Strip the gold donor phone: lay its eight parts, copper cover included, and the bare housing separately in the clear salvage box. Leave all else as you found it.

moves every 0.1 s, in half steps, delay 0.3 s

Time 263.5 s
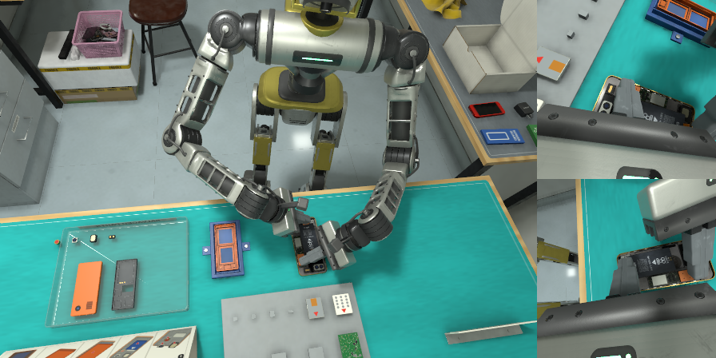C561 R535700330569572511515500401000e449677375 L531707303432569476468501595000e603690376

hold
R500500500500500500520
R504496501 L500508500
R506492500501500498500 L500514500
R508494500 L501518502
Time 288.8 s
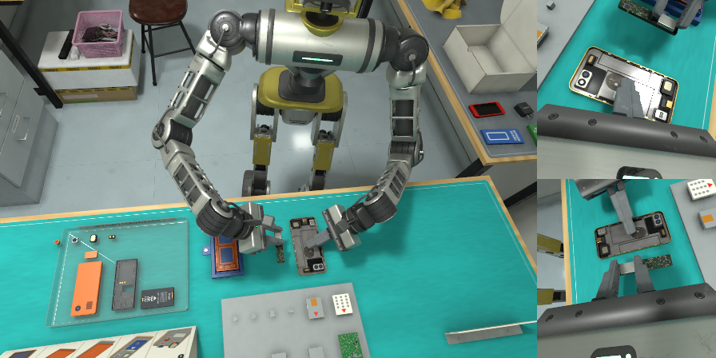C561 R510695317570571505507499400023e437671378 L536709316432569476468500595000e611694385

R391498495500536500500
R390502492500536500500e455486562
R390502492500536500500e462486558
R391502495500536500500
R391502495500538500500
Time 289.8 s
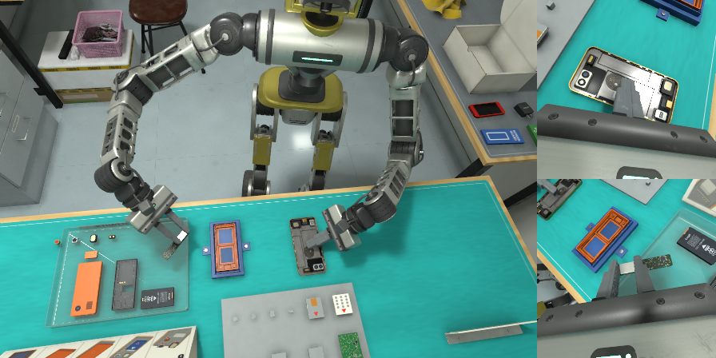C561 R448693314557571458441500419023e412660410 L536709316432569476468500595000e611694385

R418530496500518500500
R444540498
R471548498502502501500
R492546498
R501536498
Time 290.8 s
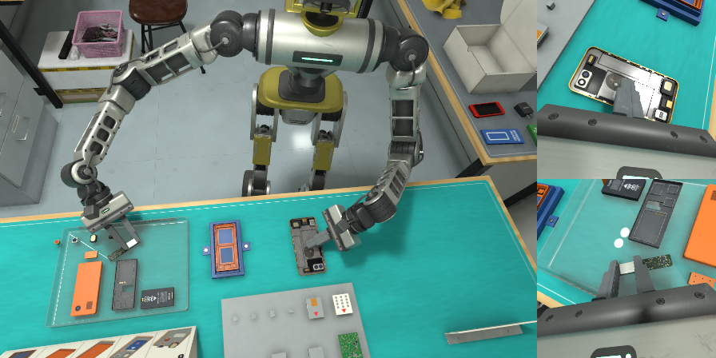C561 R419707313545571445423500437023e412662413 L536709316432569476468500595000e611694385

hold
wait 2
R502476499
R507452498
R526446495500498500500
R552454495500494500500
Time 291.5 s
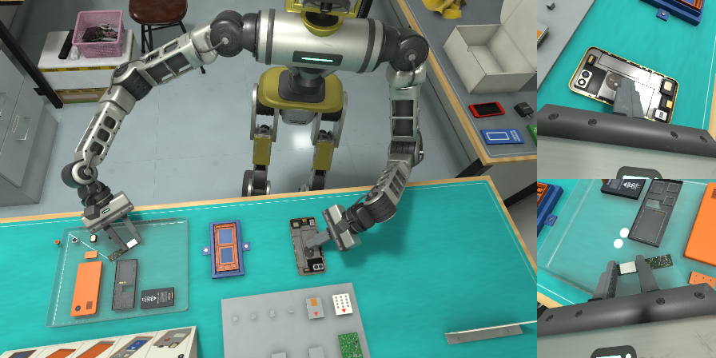C561 R419707313545571445423500437030e412661413 L536709316432569476468500595000e611694385

R578466492500488500500
R598478487500480500500
R608490486500472500500
R608494486500470500500
R608498488501470498500
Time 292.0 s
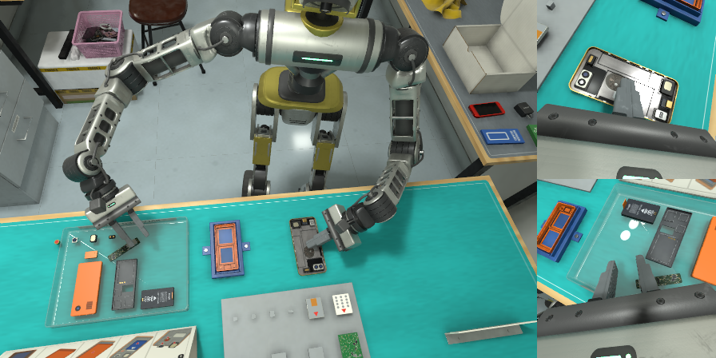C561 R433694312549570448427500431030e411659411 L536709316432569476468500595000e611694385

R608500488499470498500
R610500489498470499500
R610500489500470500492
R608502488500470500500
R606502488501470498500
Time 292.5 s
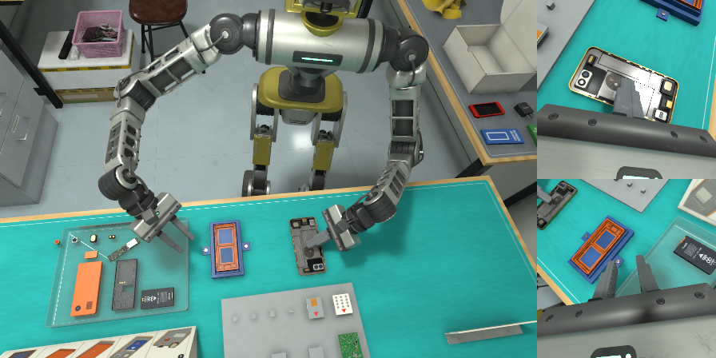C561 R464693309562570464450500414030e419666398 L536709316432570476468500595000e611694385

R606500488501470498500
R608500488500470500500
R608502488500470500500
R608502488500470500500e576504441
R605504490500470500500
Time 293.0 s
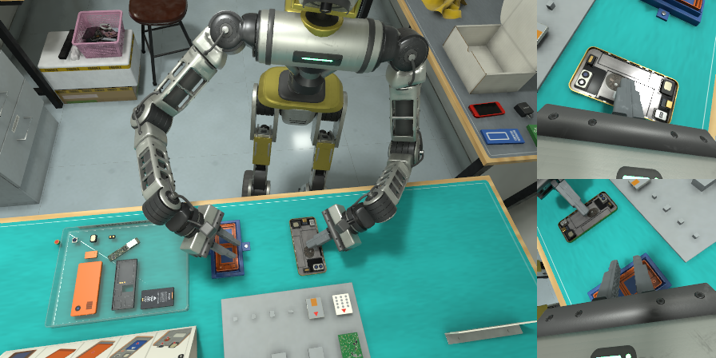C561 R494693306570570483477500403022e434669380 L536709316432570476468500595000e611694385

R605506490501472498500
R604510487500474500500
R598514487500478500500
R581526489500486500500
R559536490
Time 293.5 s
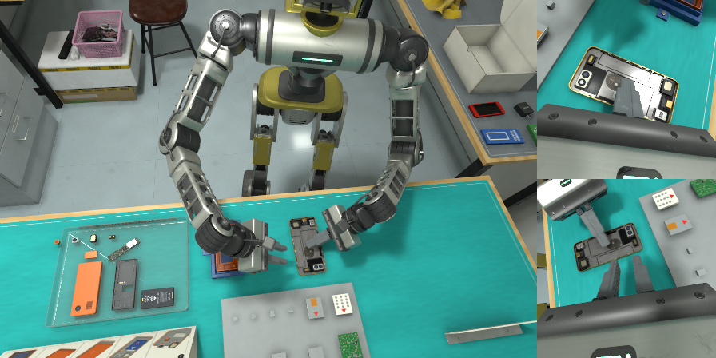C561 R524694304572569504505500400022e457667364 L536709316432570476468500595000e611694385

R542538494498500499500
R530536496
R519526499500500500500
R509514498
hold
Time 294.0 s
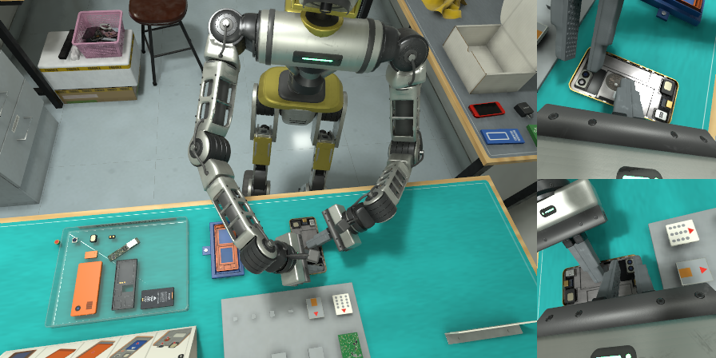C561 R542702301571569510515500401022e472666360 L536709316432569476468500595000e611694385

hold
hold
hold
R498510499
R498518499
R498518499
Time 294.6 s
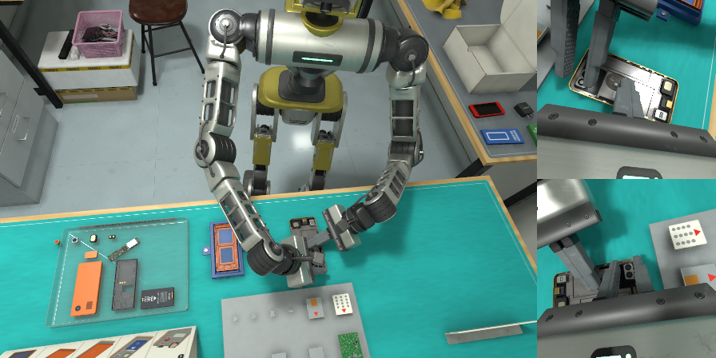C561 R544704301571569510515500401022e473666360 L536709316432569476468500595000e611694385

R500512500
R500508500
R501504498
hold
R501502498500502500478
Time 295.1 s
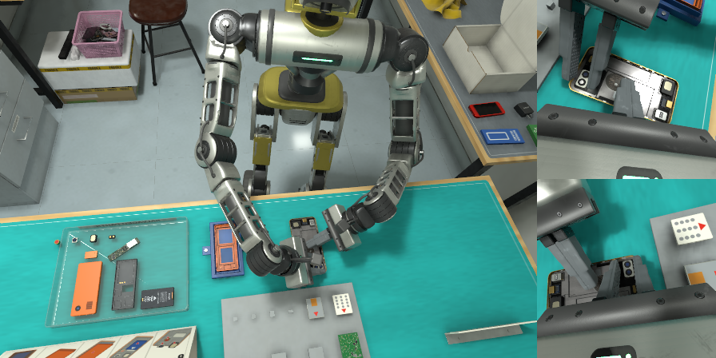C561 R544708302571569510515500401022e473667361 L536709316432569476468500595000e611694385

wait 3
R501500498
R501496498
R501490498
R501482498
R496468499
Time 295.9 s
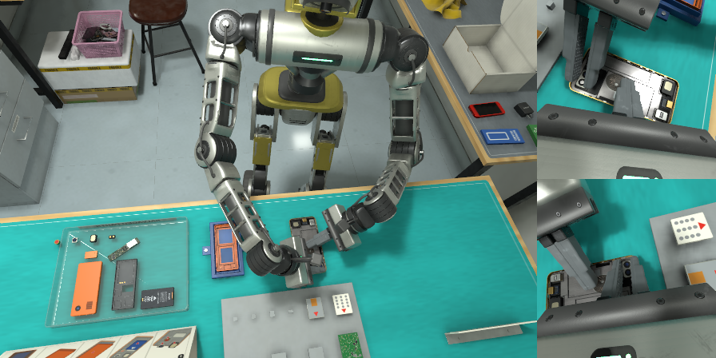C561 R544708302571569510514500401013e473668361 L536709316432569476468500595000e611694385

R486468498
R487476496
R494490498
hold
hold
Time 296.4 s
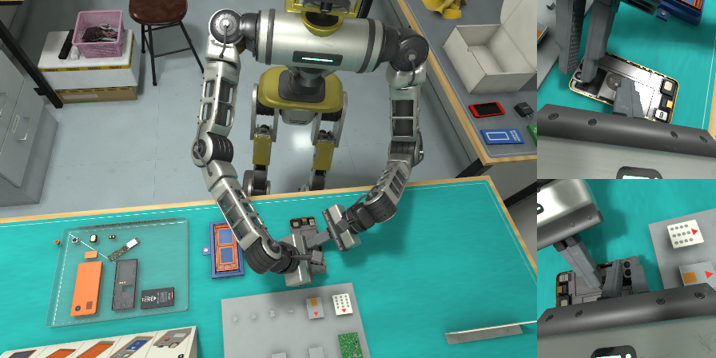C561 R542701301571569509514499401013e470666360 L536709316432569476468500595000e611694385

hold
R479492500
R454480501
R426476503500502500500
R407476504500508500500
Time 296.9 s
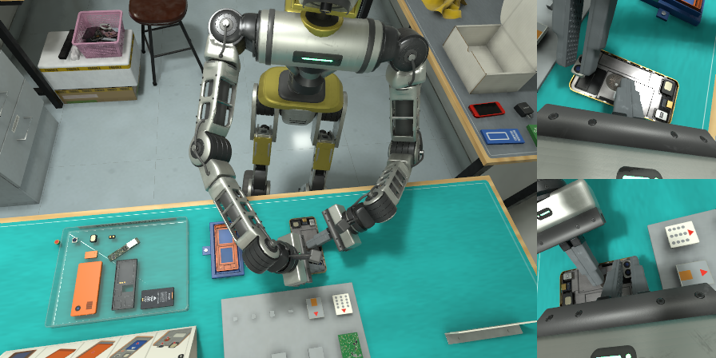C561 R540700301571569510514500401013e469666360 L536709316432569476468500595000e611694385

R396480505502518499500e423514535
R394486504502526499500
R393494502500532500500
R393496502500534500500
R393500503501534498500
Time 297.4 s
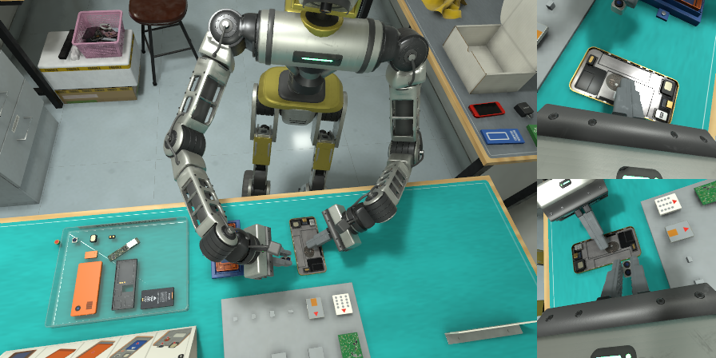C561 R515694303572569500501500400013e449668368 L536709316432569476468500595000e611694385

R391502503501534498500
R391502501500534500500
R393500502500534500500
R393502502500536500500
R391502503500536500500
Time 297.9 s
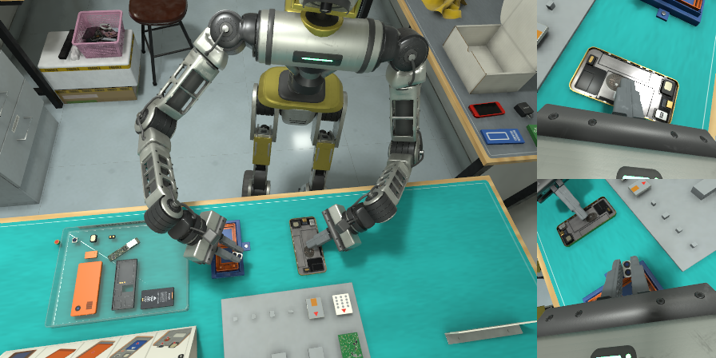C561 R484693303569569476468500405013e429668385 L536709316432569476468500595000e611694385

R391502503500534500500e466488552
R391502503500534500500
R391502503500534500500
R391502503500536500500
R391502503500536500500
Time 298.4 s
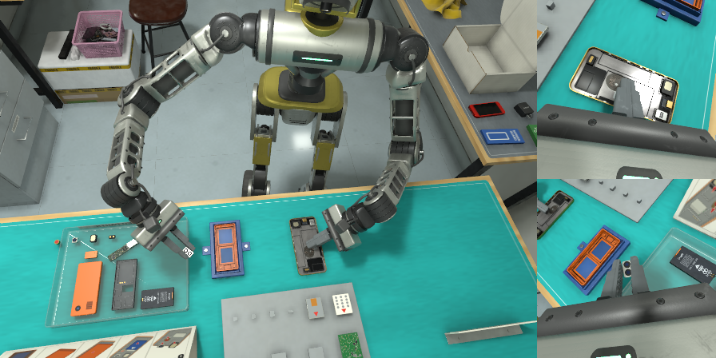C561 R454693304557568455438499422013e417665401 L536709316432569476468500595000e611694385

R389502502501534498500
R389502502500534500500
R391502503502536501500
R391502503502536501500
R391506503500534500500
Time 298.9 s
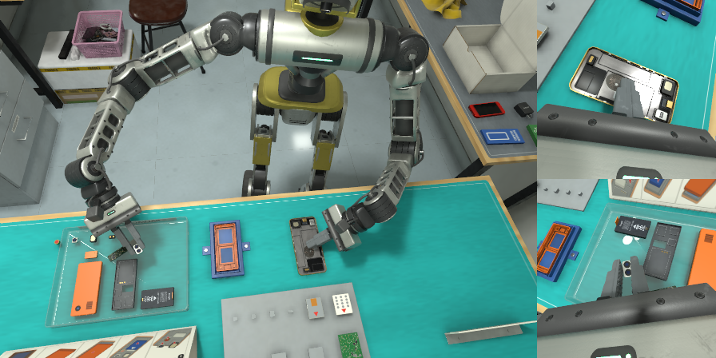C561 R423693305539568438416500446013e411659411 L536709316432569476468500595000e611694385

R393512503499528502500
R399520503499522502500
R420530501500512500500
R446540501500504500500
R473546500
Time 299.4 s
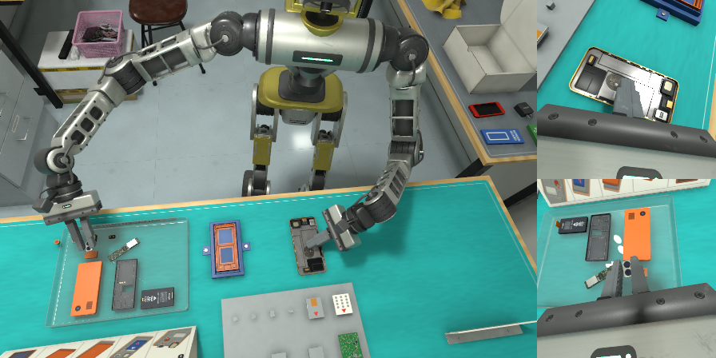C561 R393695307520568429404500473013e410657411 L536709316432569476468500595000e611694386

R494546500
R501534498
R501520498
R501510498
R501504498500500500510
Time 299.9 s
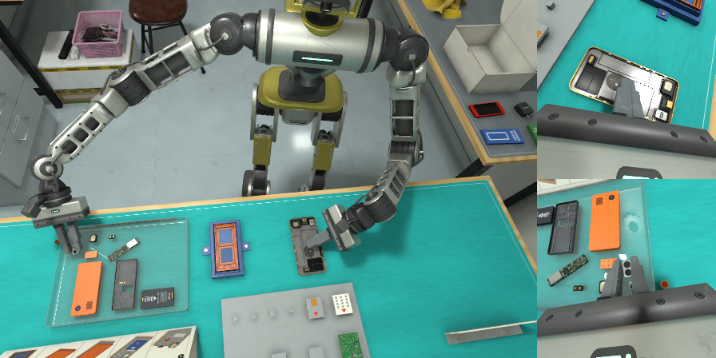C561 R385706307519568429403500474013e414661406 L536709316432569476468500595000e611694386

R501504498500500500507
R501502498
hold
R500500500
hold
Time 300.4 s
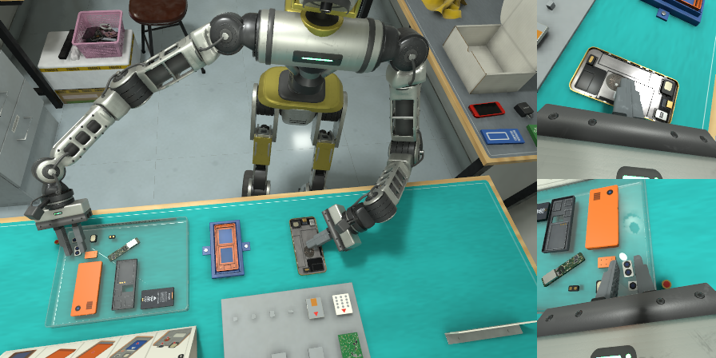C561 R385707307519568429403500474023e414662406 L536709316432569476468500595000e611694385

hold
hold
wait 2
R501476498
R505452497
R526446497
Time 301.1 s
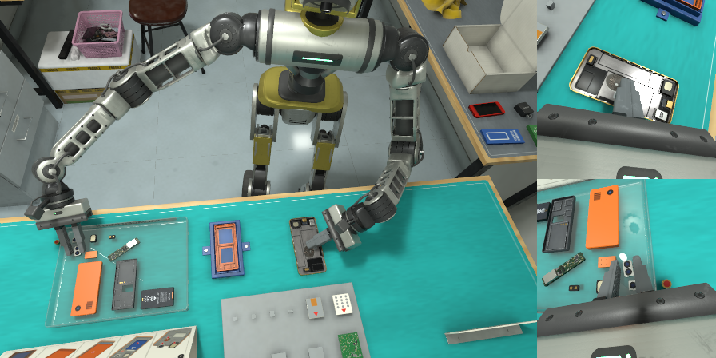C561 R385707307519568429403500474020e414662406 L536709316432569476468500595000e611694385

R554456495502496501500
R581468495502486501500e492492521
R600478492500478500500
R609490493501470498500
R611496493501466498500
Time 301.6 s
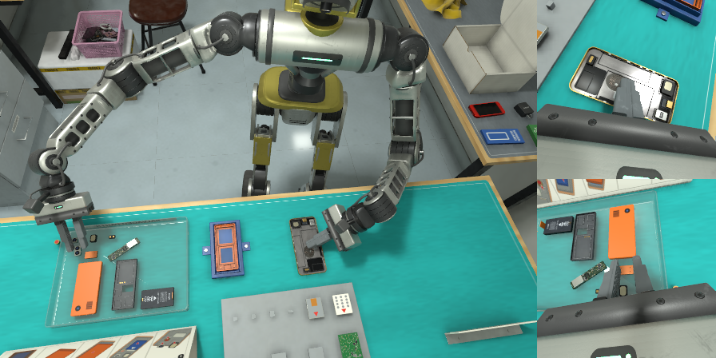C561 R397695306521568430405499470020e410657412 L536709316432569476468500595000e611694385

R611498491500464500500
R611500491500464500500
R611502491500464500500
R609502493500464500500
R609500493500464500500
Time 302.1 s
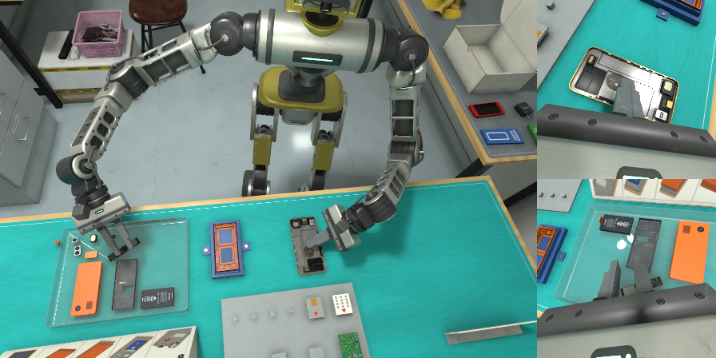C561 R427693305542568440418500442020e412660409 L536709316432569476468500595000e611694385

R611500493502464501496
R611502493502464501500
R609502493500464500500
R608500495501464498500
R608500495501464498500
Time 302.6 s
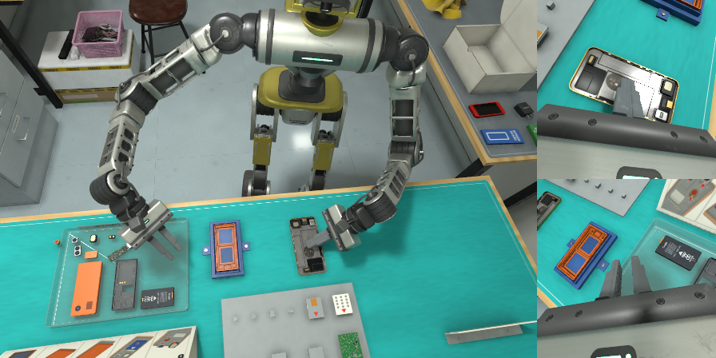C561 R458693303559569459443500418016e419665397 L536709316432569476468500595000e611694385

R609502493500464500500
R609502493500466500500
R609500493502466501500
R607502492499466502500
R607504492499464502500
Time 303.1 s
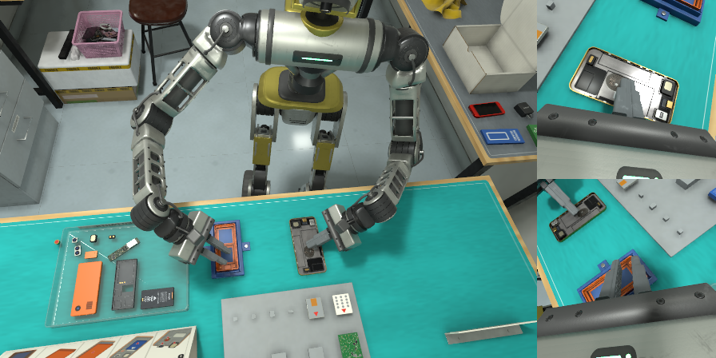C561 R489693302570569481475500403016e433668381 L536709316432569476468500595000e611694385

R606506494500466500500
R606508494500470500500
R600516494500476500500
R581526493500486500500
R561536493
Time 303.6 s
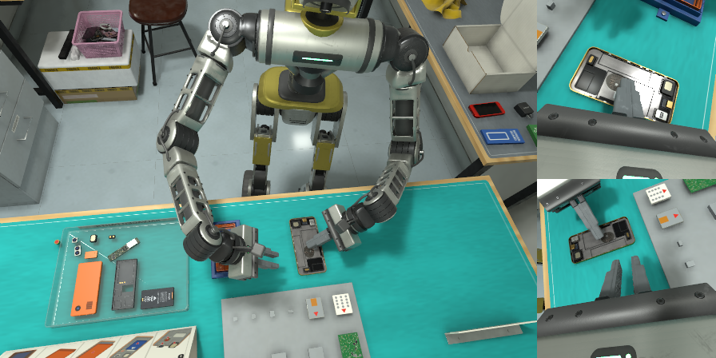C561 R519694300572569505507500400016e454665364 L536709316432570476468500595000e611694385

R542538494500500500500
R528536496500500500500
R517526499
R509514498
R502506499
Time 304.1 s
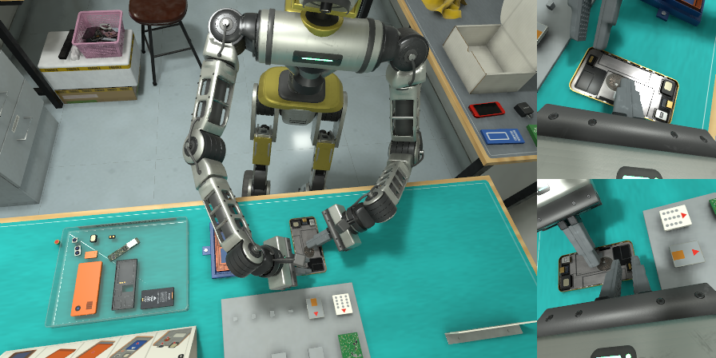C561 R535703299571569510514500401016e468665360 L536709316432569476468500595000e611694385

hold
hold
hold
R500510500
R500518500
R500518500
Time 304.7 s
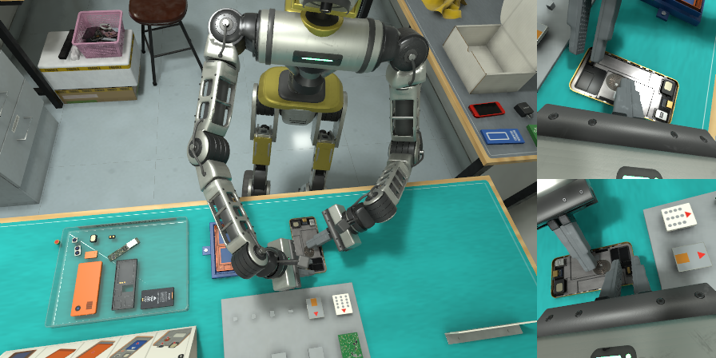C561 R536705299571569510514500401016e469665360 L536709316432569476468500595000e611694385

R502512501
R502506499
R501504498
hold
R498504499500500500483
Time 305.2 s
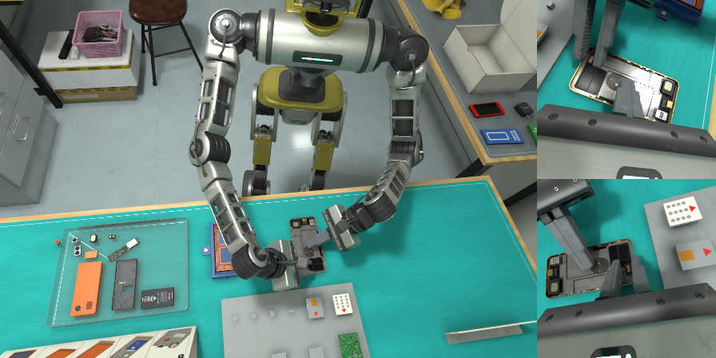C561 R536708300571569510514500401016e470666361 L536709316432569476468500595000e611694385

hold
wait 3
R501500498
R501494498
R501488498
R498478499
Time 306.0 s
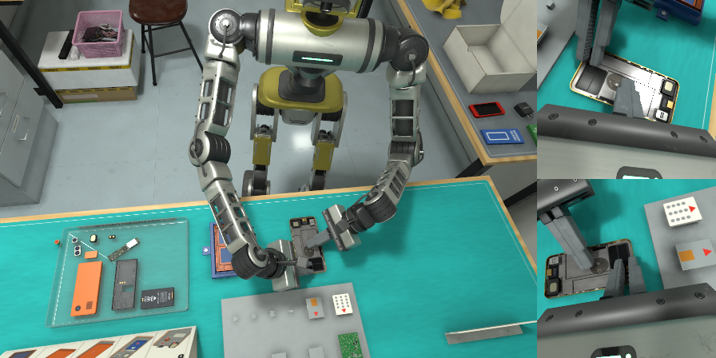C561 R536708300572569510514500401008e469666361 L536709316432569476468500595000e611694385

R490474499e494500500
R487470496e492496500
R490482497
hold
hold
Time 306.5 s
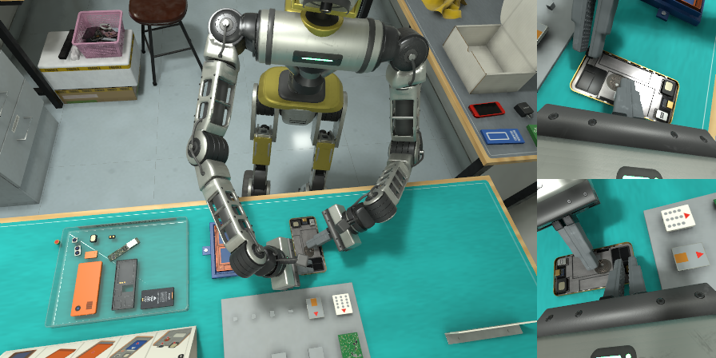C561 R534702300572569510514500401008e468666361 L536709316432569476468500595000e611694385

hold
R480492503
R458482508
R434476512502506501500
R418476515502514501500
R416480515500524500500
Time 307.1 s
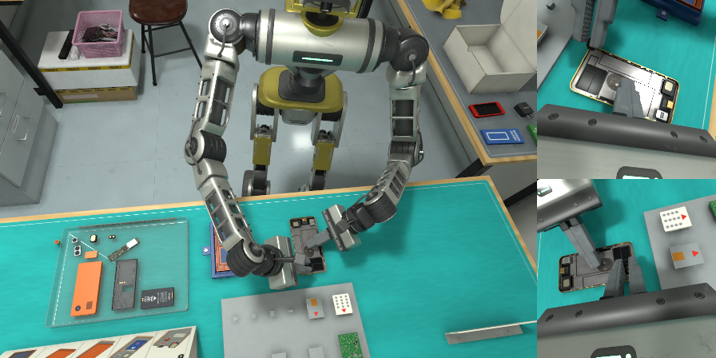C561 R531699300571569510514499401008e463665362 L536709316432569476468500595000e611694385

R423488515500532500500
R430494512500536500500
R430496511502536501500
R430498512502534501500
R430498512500536500500
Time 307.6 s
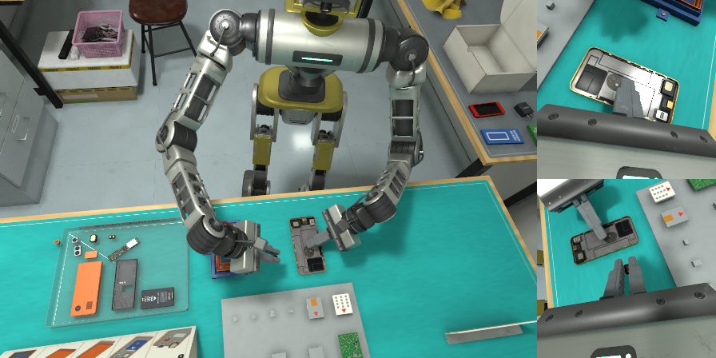C561 R510694304571570494493499400008e441669374 L536709316432569476468500595000e611694385

R430500511500536500500e451504560
R430500511500536500500e458500558
R430502511502536501500
R428502512502536501500
R428502512500534500500
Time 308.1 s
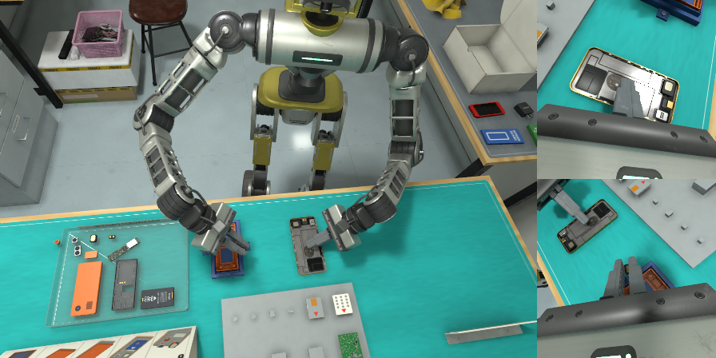C561 R490693308565570470459500409008e426670391 L536709316432569476468500595000e611694385

R428502512500534500500
R430502512502536501500
R430502512502536501500
R430502512500536500500
R428502512500536500500
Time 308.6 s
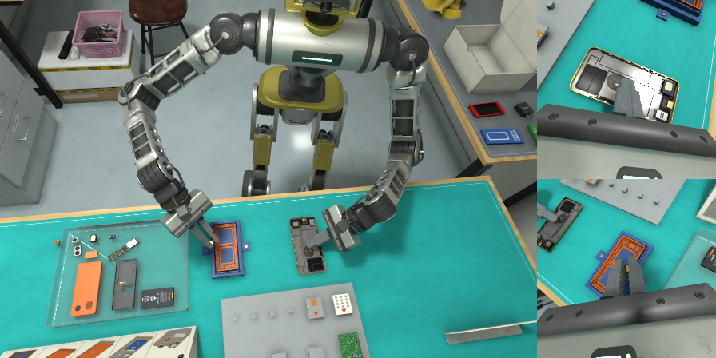C561 R470693311551570451430500428008e415664406 L536709316432569476468500595000e611694386

R428502512502536501500
R428502512501536502500
R428506512501536502500
R428508512500536500500
R421512514500534500500
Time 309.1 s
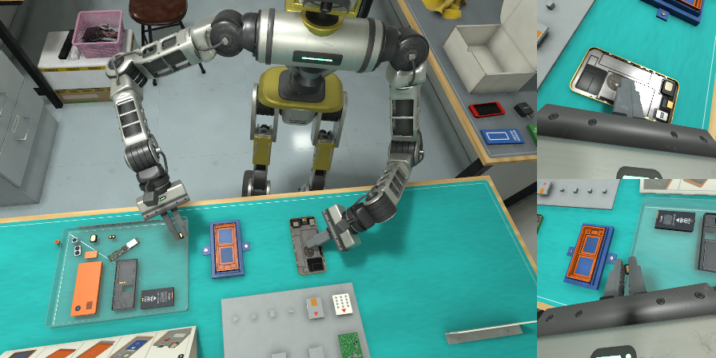C561 R450693315531571437410500457008e408654419 L536709316432569476468500595000e611694386

R420520516502528501500
R436530512502518501500
R456538508
R476546503
R494546500
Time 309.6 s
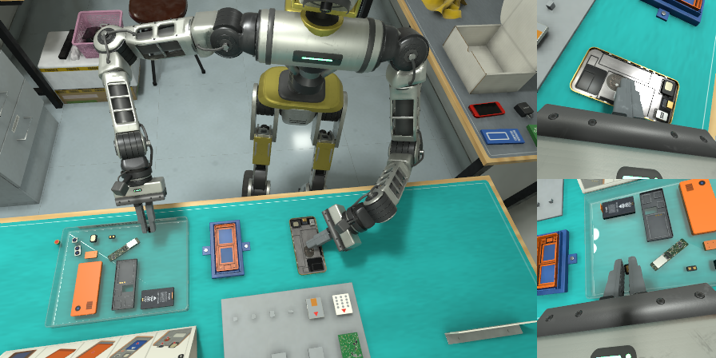C561 R429697319510571431401500485008e405642425 L536709316432569476468500595000e611694386

R501532498
R501518498500500500500
R501508498
R500504500500500500510
R500504500500500500507
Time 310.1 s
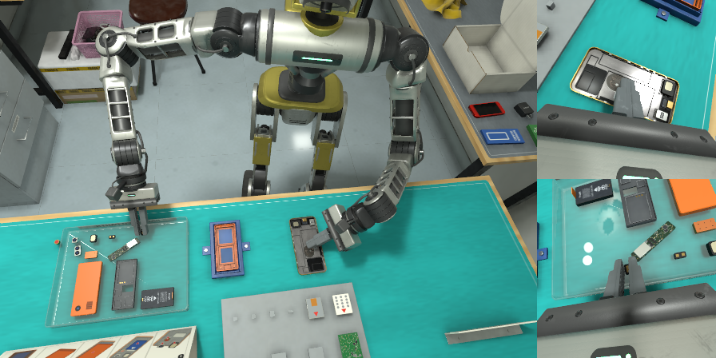C561 R424707320509571431401500487008e406647426 L536709316432569476468500595000e611694386

hold
R501500498
hold
hold
R501476498
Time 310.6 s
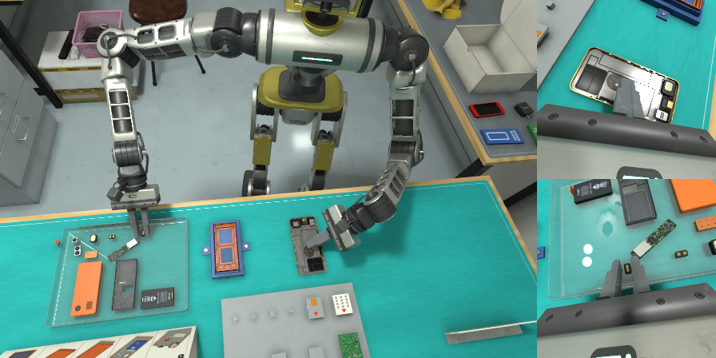C561 R424707320509571430401500487015e406647426 L536709316432569476468500595000e611694386

R504454499
R527450502502498501500
R549456504502492499500
R565466505500480500500
R576478504500470500500
R578490504500466500500
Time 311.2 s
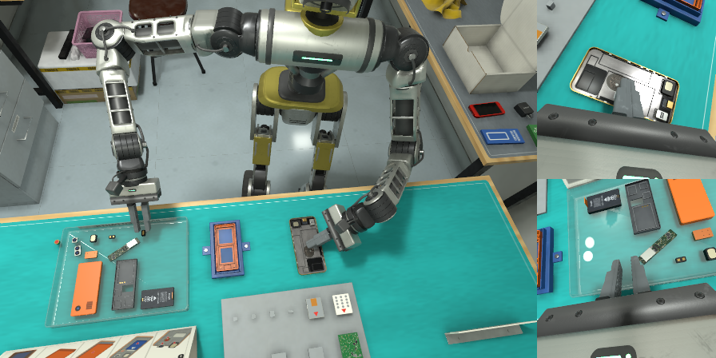C561 R430697320511571431401500484015e405640426 L536709316432569476468500595000e611694386

R575494506500464500500
R573498507500462500500
R574500505500462500500
R574500505502464499500
R574500505502464499505
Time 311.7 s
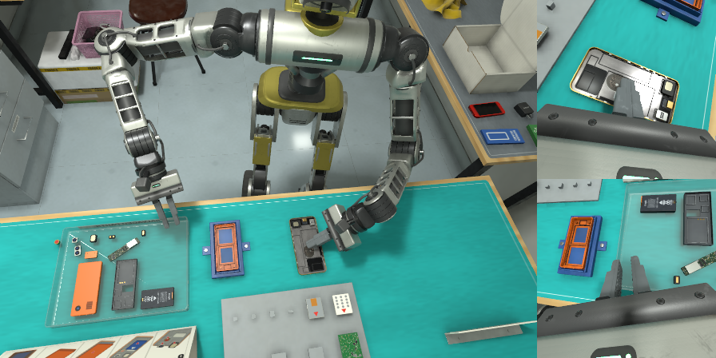C561 R451693322532571438411499453015e406647423 L536709316432569476468500595000e611694386

R573500507500464500500
R571502507500464500500
R571502507500464500500
R571500507500464500500
R571500507500464500500
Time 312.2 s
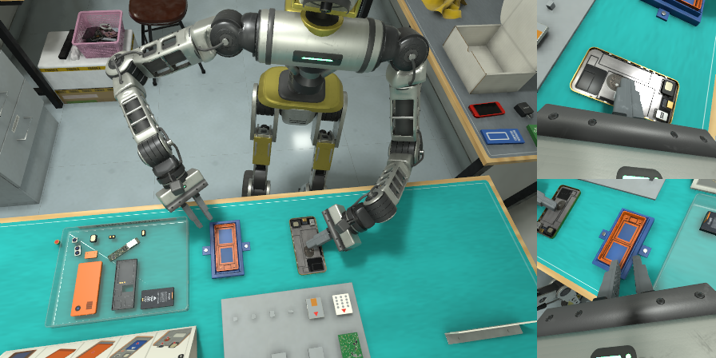C561 R471693325552572453433500426020e411660415 L536709316432569476468500595000e611694386

R571502507502464501506
R571502507502464501500
R571500507500464500500
R571502507500464500500
R571504507500464500500
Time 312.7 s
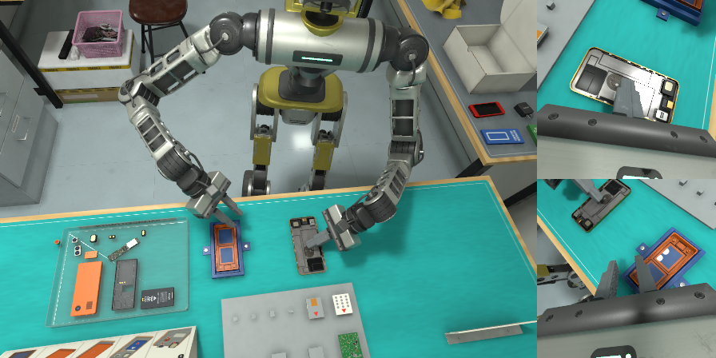C561 R491693327564572474463500407026e419668401 L536709316432569476468500595000e611694386

R571504507500464500500
R571506507500464500500
R573510507500466500500
R575516508500470500500
R565526505500480500500
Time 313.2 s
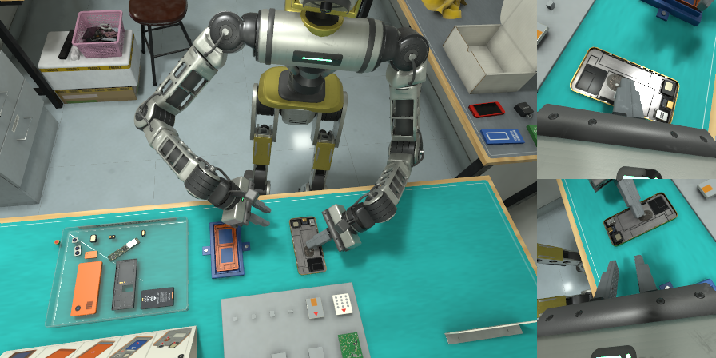C561 R511694329569572498497500400026e432673386 L536709316432569476468500595000e611694386

R553536503500490500500
R539536501500496500500
R529532502
R516524501
R506514500
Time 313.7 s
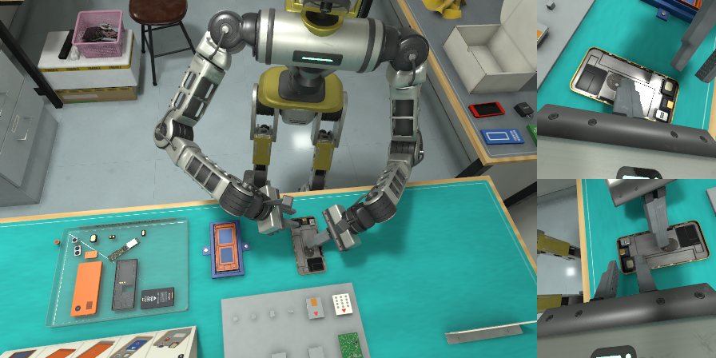C561 R528701331568572510515500401026e444677379 L536709316432569476468500595000e611694386

R502506499
hold
hold
R500510500
R500518500
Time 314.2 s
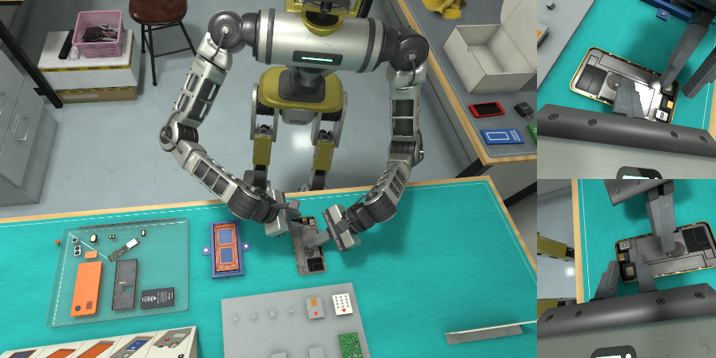C561 R530705331568572510514500401026e446678379 L536709316432569476468500595000e611694386

R501518498
R501512498
hold
hold
R500504500500500500473
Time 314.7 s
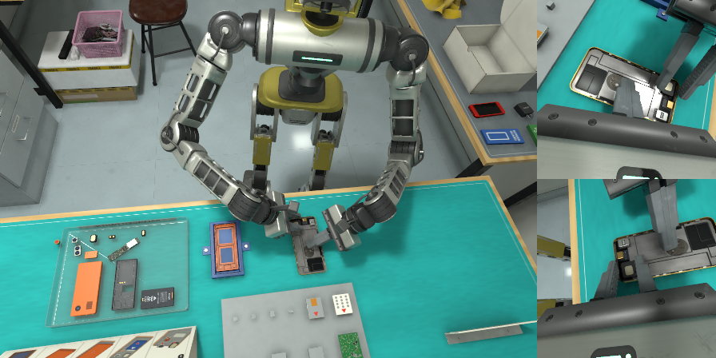C561 R530708331569572510514500401027e446679380 L536709316432569476468500595000e611694386

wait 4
R498500499
R498494499
R500488500
R498478499
R492474498
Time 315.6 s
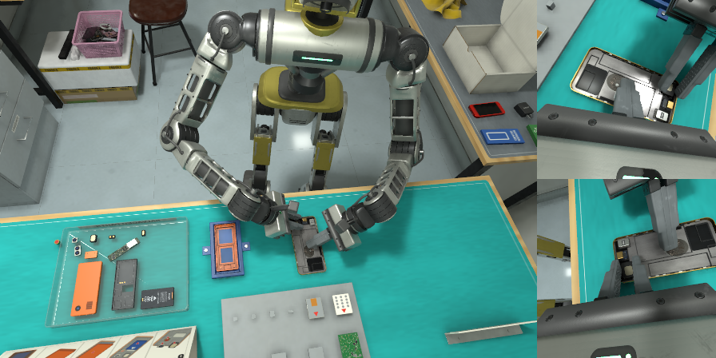C561 R530708331569572509514499401018e446679380 L536709316432569476468500595000e611694386

R487470496
R490480497
hold
hold
hold
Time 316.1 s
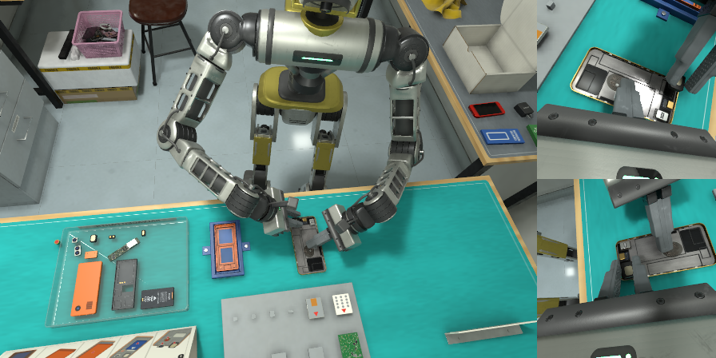C561 R529701331569572509514499401018e444677379 L536709316432569476468500595000e611694386

R477490493
R453480488502502501500
R430474483502510501500e463488518
R416476481500518500500
R416482481500528500500
